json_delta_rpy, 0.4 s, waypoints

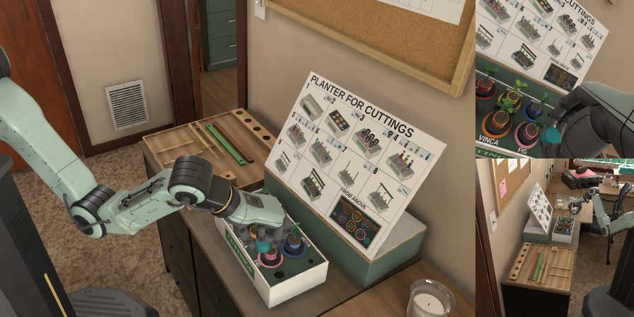R -52 -625 929, 3 -6 -100, 34 -94 7, 24, tips 20 34 148, 31 77 150, 8 79 149, -13 51 68. Base. Camera -651 -656 1604, 79 10 -60, 11 -99 -2

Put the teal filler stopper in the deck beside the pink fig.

{"arm": {"position": {"x": -11.0, "y": -37.9, "z": -45.2}, "rotation": {"roll": 0.8, "pitch": 1.2, "yaw": 3.7}, "grip": 0.08, "thumb": {"thumb_x": 0.8, "thumb_y": 11.3, "thumb_z": -3.0}, "index": {"index_x": -0.9, "index_y": -6.7, "index_z": -2.3}, "middle": {"middle_x": -0.1, "middle_y": -5.6, "middle_z": -1.9}, "ring": {"ring_x": 0.0, "ring_y": 0.0, "ring_z": -0.1}}, "base": {"forward": 0.0, "left": 0.1, "turn_left": 0.0}}
